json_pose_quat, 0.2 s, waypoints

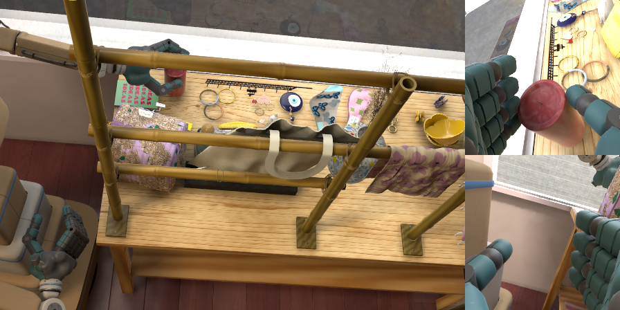R 229 -20 786, -21 98 -1, 95 21 24, 79, tips 0 -54 181, 43 51 184, 14 51 184, -14 51 184, -43 51 184. L 480 502 888, 84 37 -40, 19 -88 -43, 61, tips 0 44 180, 43 -42 183, 14 -42 183, -14 -42 183, -43 -42 183. Camera 646 -526 2448, 3 44 -90, 98 15 11
{"right": {"position": [0.229, -0.020, 0.786], "rotation": [0.493, -0.376, -0.602, -0.504], "gripper": 0.079, "thumb": [0.000, -0.054, 0.181], "index": [0.043, 0.051, 0.184], "middle": [0.014, 0.051, 0.184], "ring": [-0.014, 0.051, 0.184], "little": [-0.043, 0.051, 0.184]}, "left": {"position": [0.480, 0.502, 0.888], "rotation": [0.239, -0.837, 0.028, -0.491], "gripper": 0.061, "thumb": [0.000, 0.044, 0.180], "index": [0.043, -0.042, 0.183], "middle": [0.014, -0.042, 0.183], "ring": [-0.014, -0.042, 0.183], "little": [-0.043, -0.042, 0.183]}}

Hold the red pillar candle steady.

{"right": {"position": [0.227, -0.014, 0.781], "rotation": [0.499, -0.397, -0.586, -0.499]}, "left": {"position": [0.455, 0.485, 0.916], "rotation": [0.257, -0.830, 0.081, -0.488], "gripper": 0.046, "thumb": [0.000, 0.023, 0.175], "index": [0.043, -0.033, 0.182], "middle": [0.014, -0.033, 0.182], "ring": [-0.014, -0.032, 0.181], "little": [-0.043, -0.033, 0.182]}}
